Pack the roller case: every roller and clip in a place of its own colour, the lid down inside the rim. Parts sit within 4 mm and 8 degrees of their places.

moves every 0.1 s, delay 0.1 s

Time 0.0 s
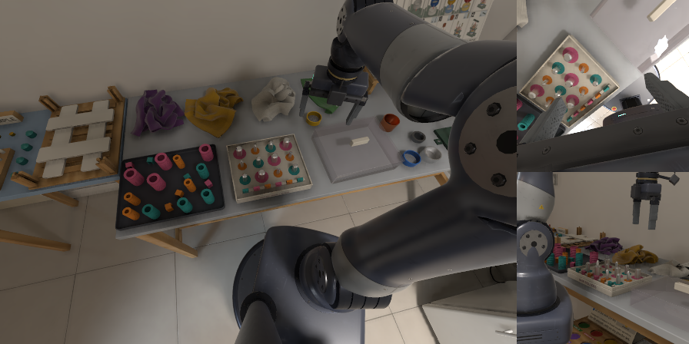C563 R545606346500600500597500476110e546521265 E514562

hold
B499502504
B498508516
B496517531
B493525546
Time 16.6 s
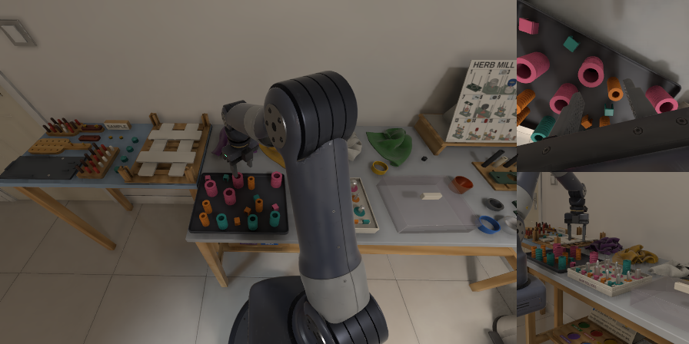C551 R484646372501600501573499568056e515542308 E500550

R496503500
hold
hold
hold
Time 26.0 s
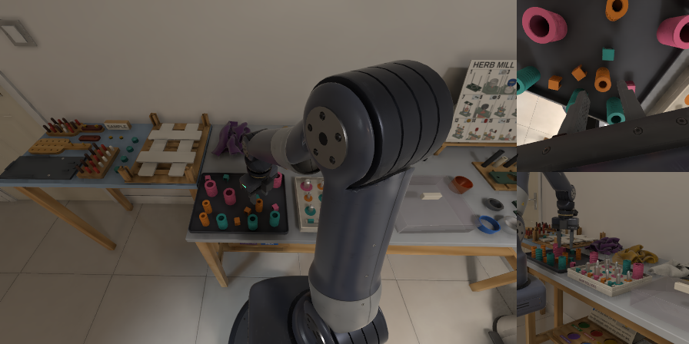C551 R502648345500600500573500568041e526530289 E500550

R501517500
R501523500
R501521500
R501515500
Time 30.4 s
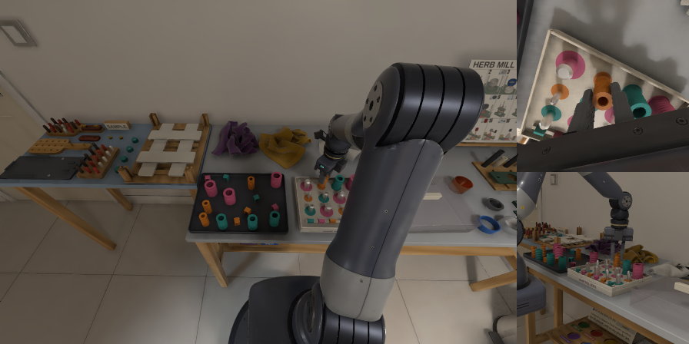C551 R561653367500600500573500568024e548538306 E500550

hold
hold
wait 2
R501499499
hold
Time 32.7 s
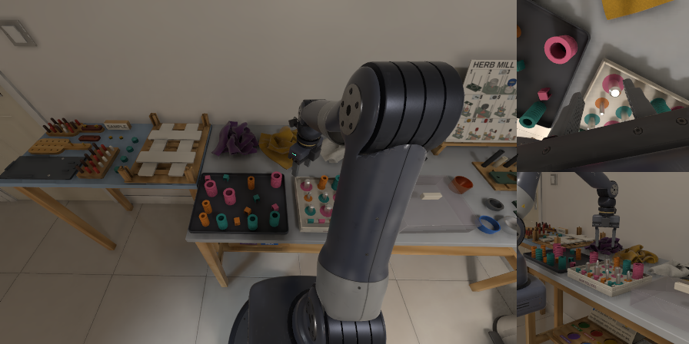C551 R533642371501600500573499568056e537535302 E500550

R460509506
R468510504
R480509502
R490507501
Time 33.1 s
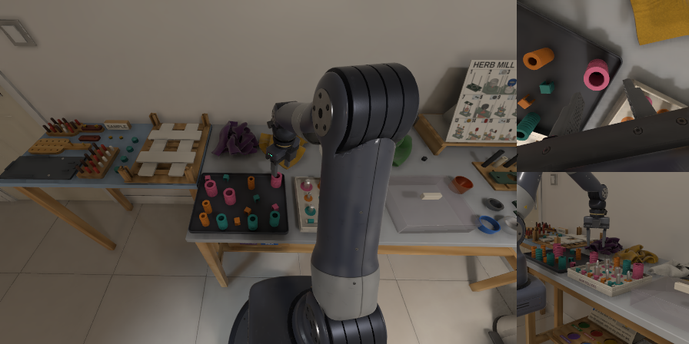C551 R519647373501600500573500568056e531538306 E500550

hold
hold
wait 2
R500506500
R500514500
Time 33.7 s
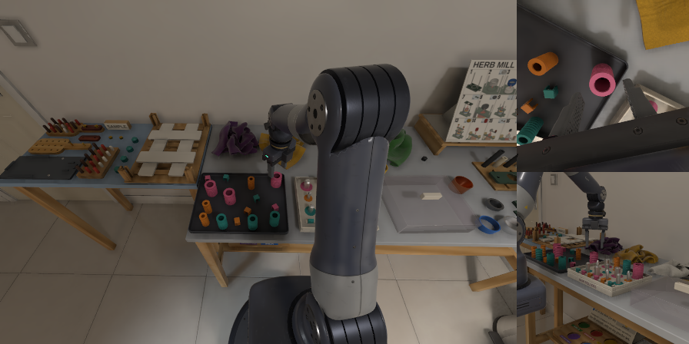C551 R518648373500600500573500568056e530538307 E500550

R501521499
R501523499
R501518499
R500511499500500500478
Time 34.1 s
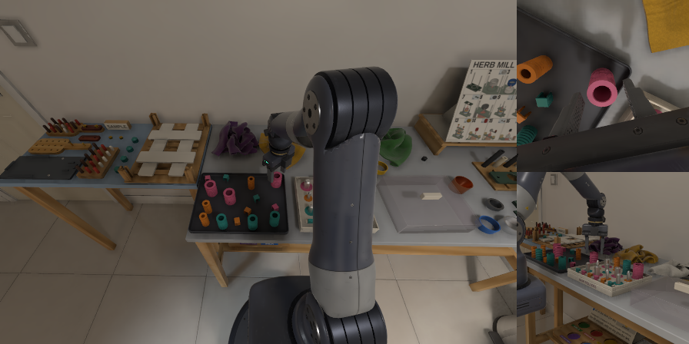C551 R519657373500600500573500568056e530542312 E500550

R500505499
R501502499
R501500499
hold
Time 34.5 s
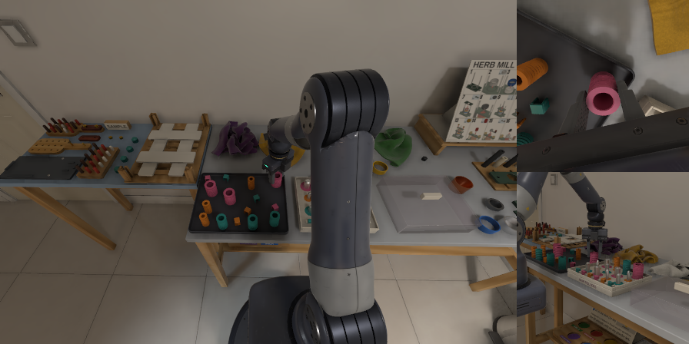C551 R518659373500600500573500568039e529542312 E500550

hold
R501491499
R501480499
R501465500
R502456499
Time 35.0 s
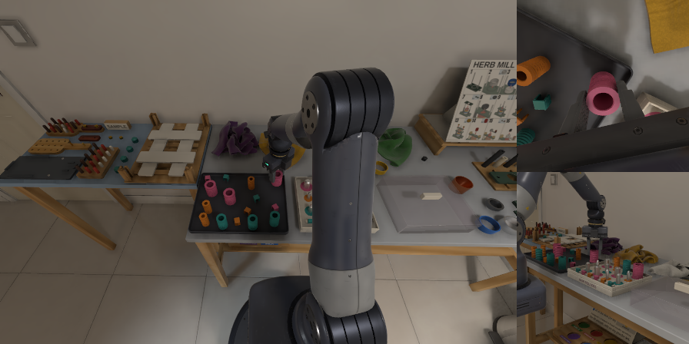C551 R519653373500600500573500568039e530539308 E500550

R509458497
R519467495
R533479492500500501500
R543490490
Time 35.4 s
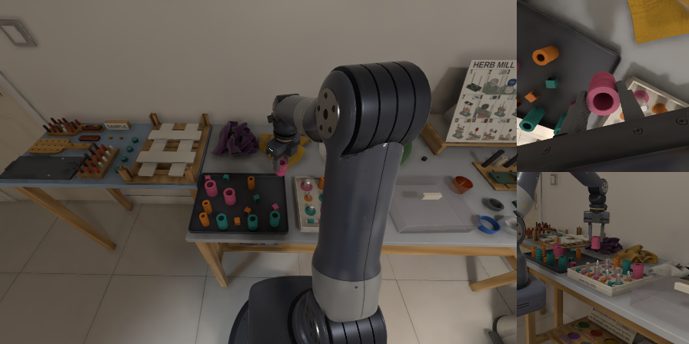C551 R524637372500600500573500568039e535534299 E500550

R547499489
R545504489
R533507492
R521506495
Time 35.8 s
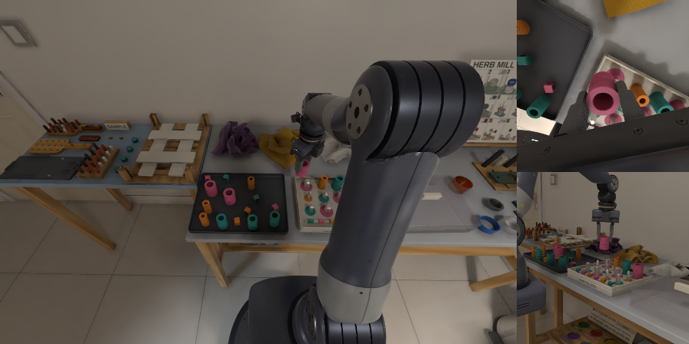C551 R543637368499600500573501568039e541532297 E500550

R509503498
R503501499
R500500499
hold
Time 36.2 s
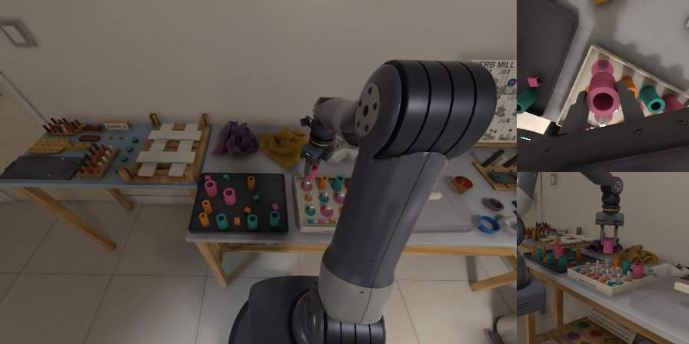C551 R547639367499600500573500568039e542533297 E500550

hold
hold
R500508500
R499516500
R499520500
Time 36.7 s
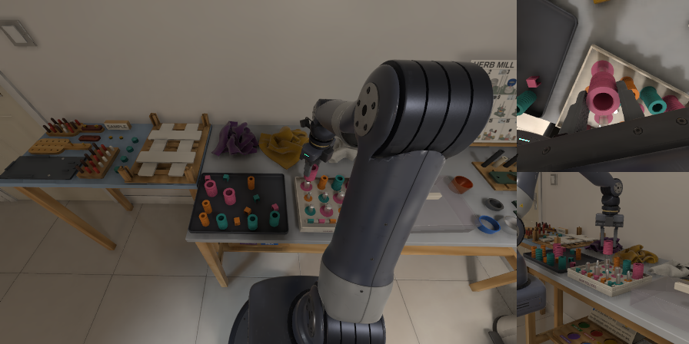C551 R547642367499600500573500568039e542533299 E500550

R500519499
R501518499
R501518499
R500516500
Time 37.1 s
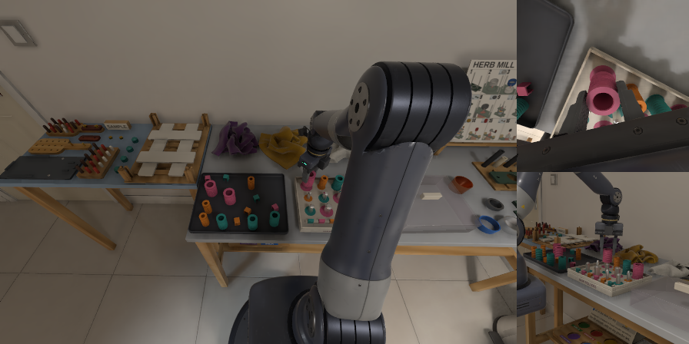C551 R547650367499600500573500568039e542536303 E500550

R500513500
R500507499
hold
hold
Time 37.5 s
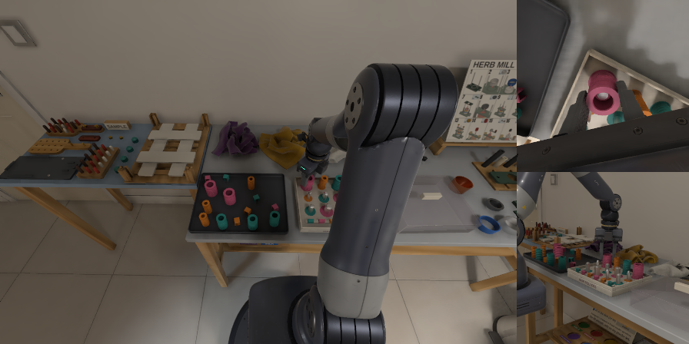C551 R546654367499600500573500568039e542537306 E500550

hold
R500499500500500500510
R500499500500500500509
hold
hold
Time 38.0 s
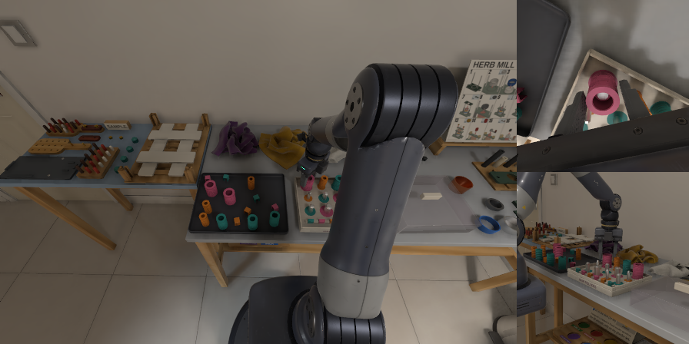C551 R546654367499600500573500568048e542537306 E500550

R501498499
R501492499
R500484499
R497477496
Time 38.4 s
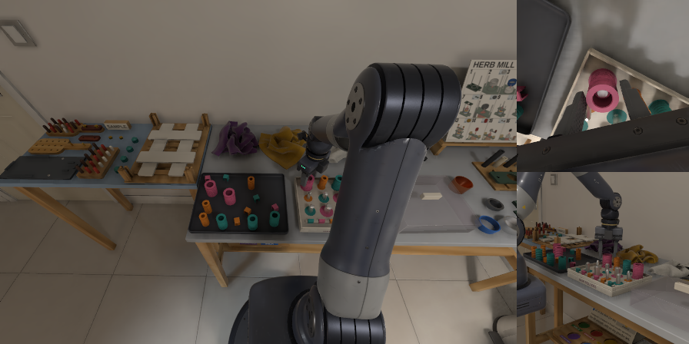C551 R546651367499600500573500568048e542536304 E500550

R492475490
R482480479
R472487469
R467493463
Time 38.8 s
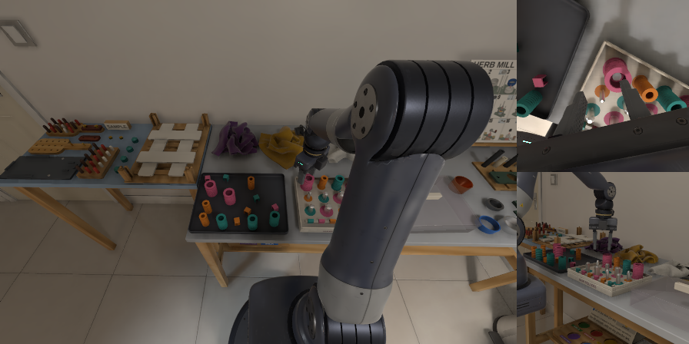C551 R539643359500600501573500568048e539531293 E500550

R466497461500500500500
R466501460
R466504461
R469507465
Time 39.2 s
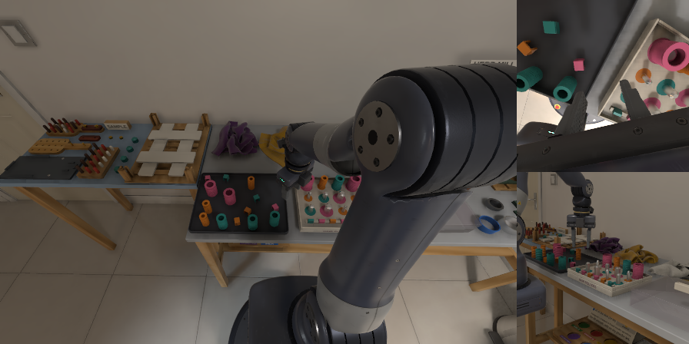C551 R524643342500600501573499568048e536527280 E500550

R473510469
R480511478
R489509488
R496505495
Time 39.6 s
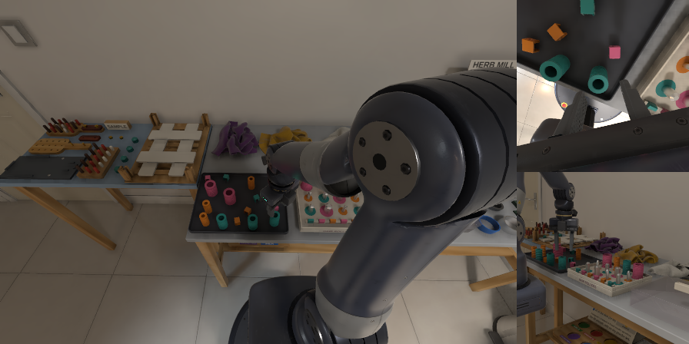C551 R515647333500600501573500568048e533527278 E500550

hold
R501500500500500500500
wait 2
R500506500
R500514500
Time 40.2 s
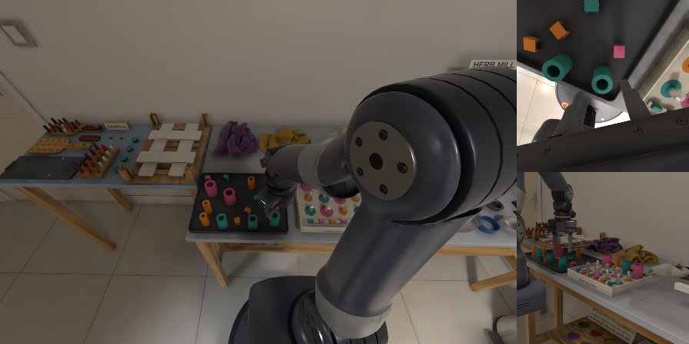C551 R515648333500600501573500568048e533527279 E500550

R500521500
R500523500
R500518500
R501511500500500500478
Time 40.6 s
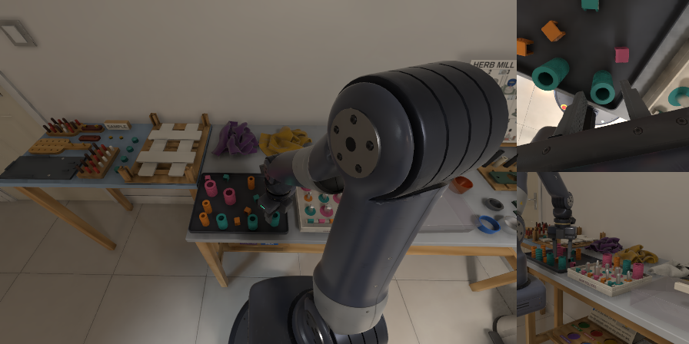C551 R515657333500600500573500568048e530529286 E500550

R501506499
hold
hold
hold
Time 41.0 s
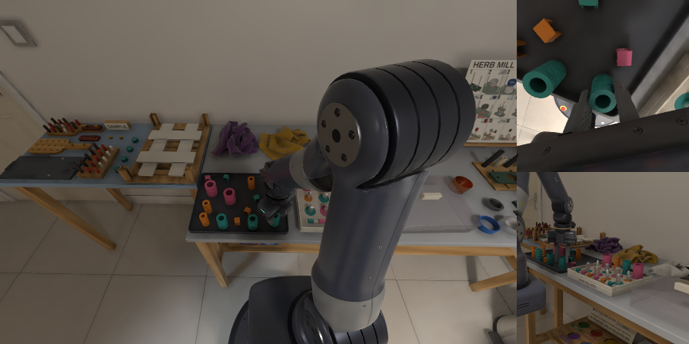C551 R515659332500600500573500568031e530530288 E500550

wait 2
R500492500
R500482500
R501468500
R503458500
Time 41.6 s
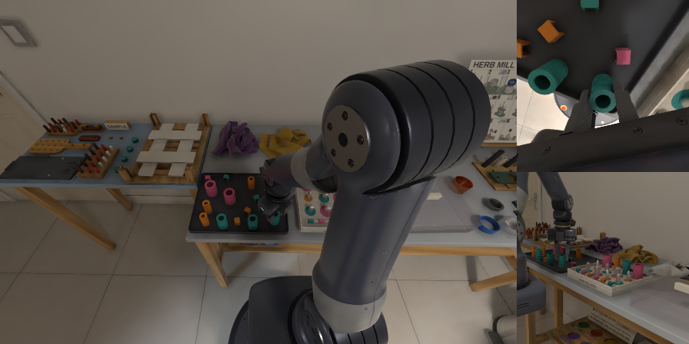C551 R515654332500600500573500568030e532528281 E500550

R509458504
R518467508
R530478514
R540487519
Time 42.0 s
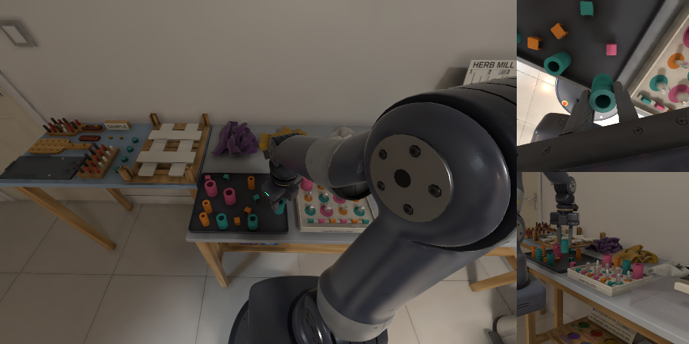C551 R520638335500600501573500568030e537525272 E500550

R547494522
R547499521
R548501522
R547502522
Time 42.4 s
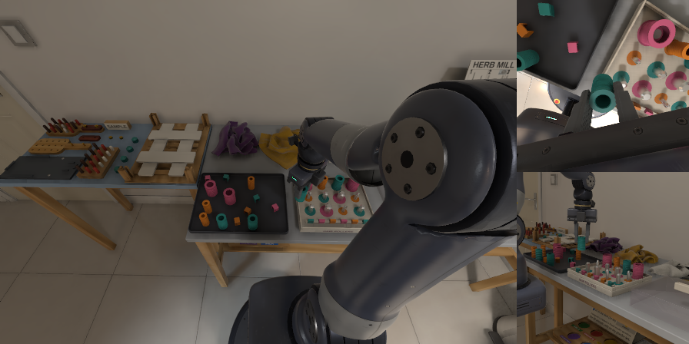C551 R539635344499600500573500568030e540526277 E500550

R545504521
R539506518
R528507513
R518506508
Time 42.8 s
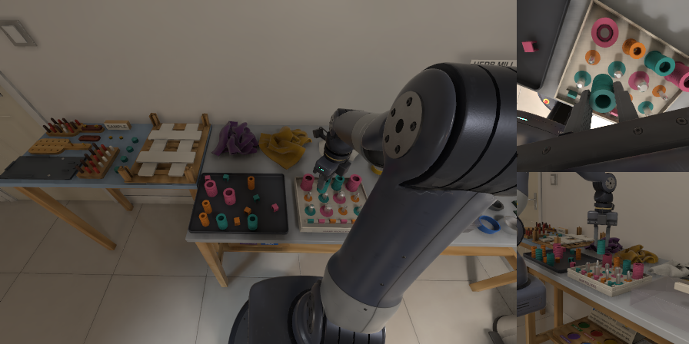C551 R557637352500600500573500568030e545529286 E500550

R508503503
hold
hold
hold
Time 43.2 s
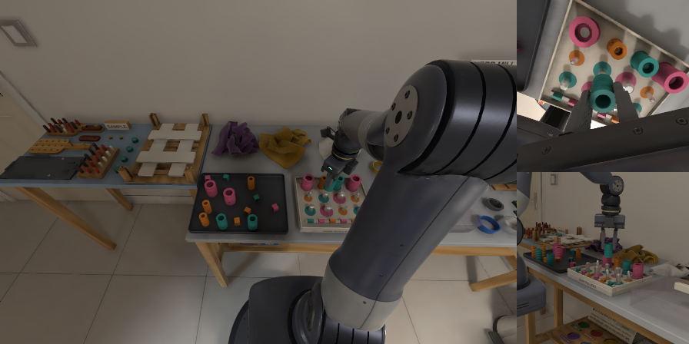C551 R560638354500600500573499568030e545529287 E500550

hold
R500508500
R500516500
R500520500
R500520499
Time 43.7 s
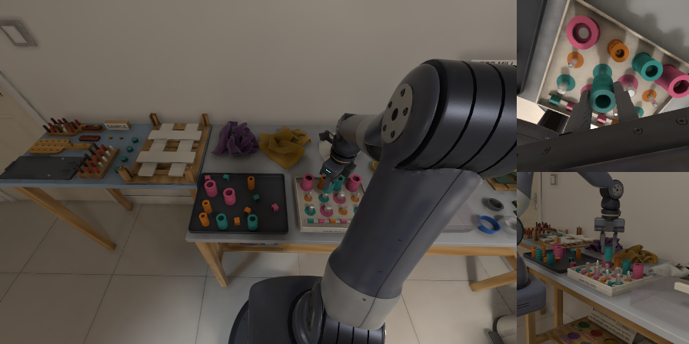C551 R560644354500600500573500568030e546530291 E500550

R500519499
R500519499
R500516500
R500513500
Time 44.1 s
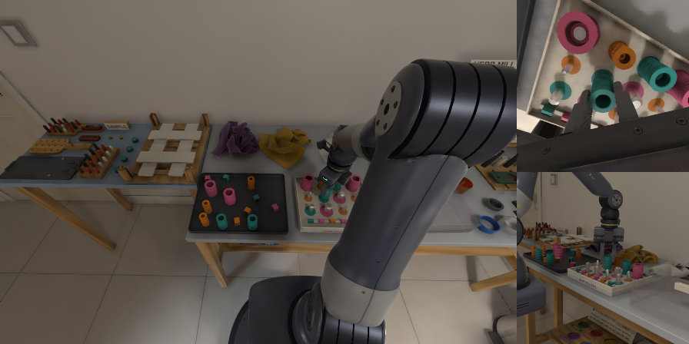C551 R560653354500600500573500568030e547533296 E500550

R500507500
hold
hold
hold
R500499499500500501510
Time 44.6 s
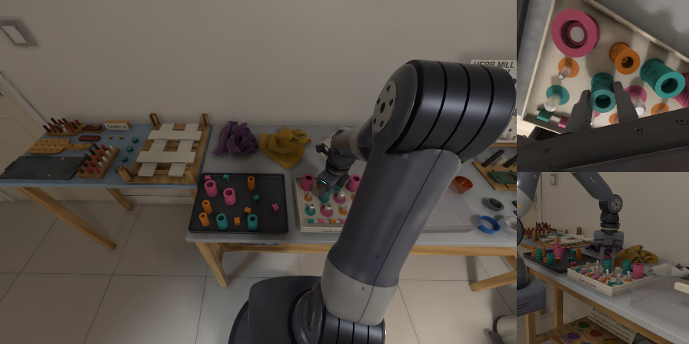C551 R560654354500600500573500568030e548533298 E500550

hold
hold
hold
R501495500
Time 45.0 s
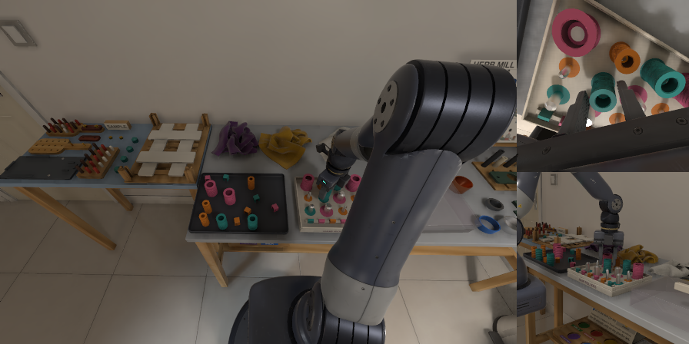C551 R560654354499600500573500568040e548533298 E500550

R501486500
R495477501
R486472503
R473476506500501500500
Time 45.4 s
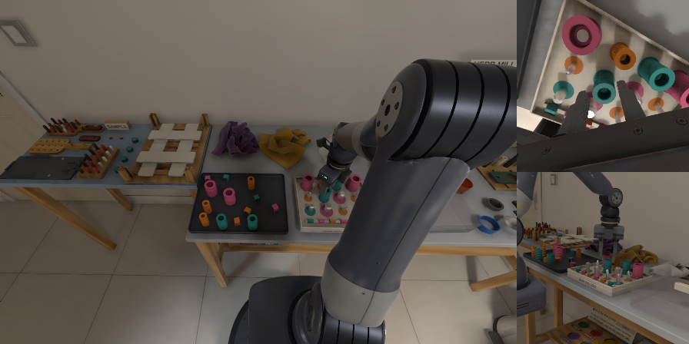C551 R558646355499600500573500568040e546531292 E500550

R458485509500502500500
R448493512500502500500
R445498512500502500500
R445500513
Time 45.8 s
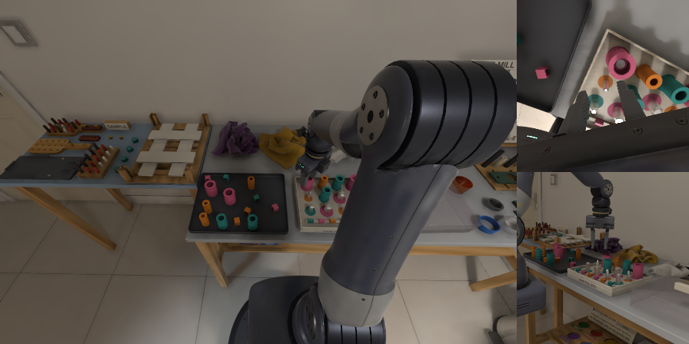C551 R537642359500600500575500566040e538531292 E500550

R445500512500502501500
R445501512500502501500
R445502513500502501500
R446505513500502500500
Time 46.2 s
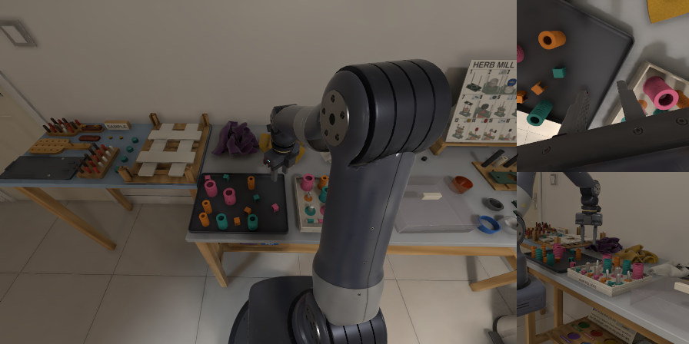C551 R513642365500600500577500564040e530534298 E500550

R450508511
R460510509501501501500
R475510506
R488508503
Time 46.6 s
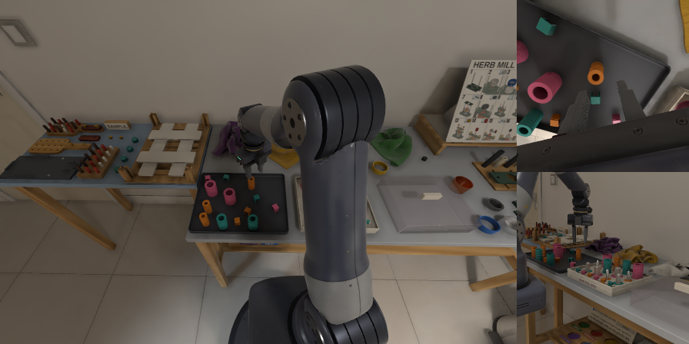C551 R496646369500600501578500563040e521538304 E500550

R496503501
hold
R501499499
hold
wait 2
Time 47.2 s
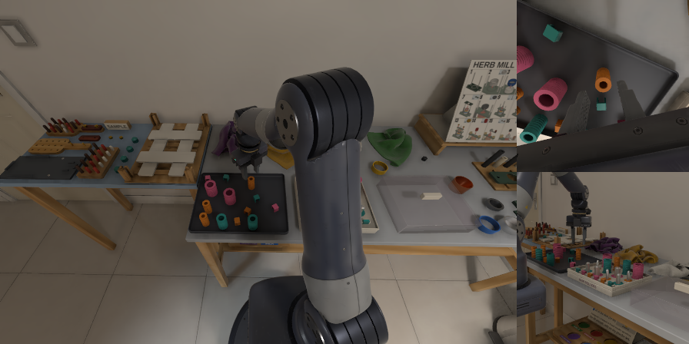C551 R494647369500600501578500563040e521539305 E500550

R502499499
hold
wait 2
R501507499
R501515500
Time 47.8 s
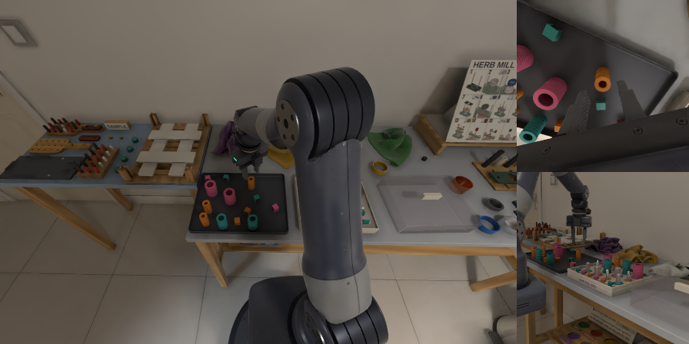C551 R495648369500600501578500563040e521539305 E500550

R501521500
R501523500
R501519499
R501512499500500500479
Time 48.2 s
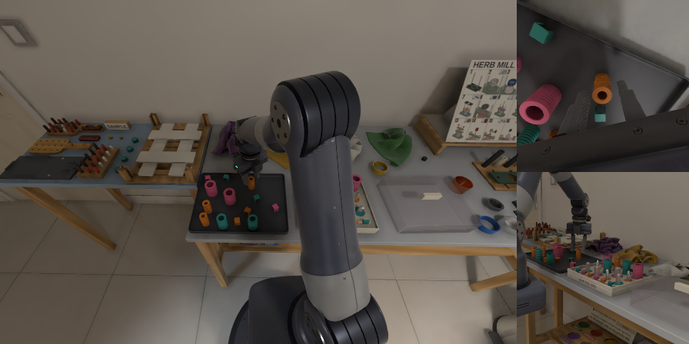C551 R495658369500600501578500563040e519543310 E500550

hold
R500501500
hold
hold
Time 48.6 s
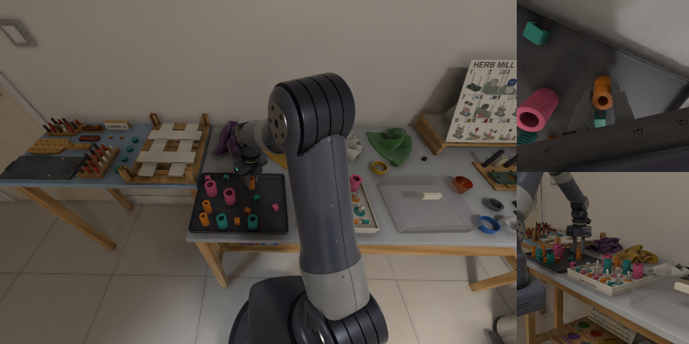C551 R495659369500600501578500563024e518543311 E500550

hold
R501500499500500500495
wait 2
R501491499
R501480499
R501464500
R504453499
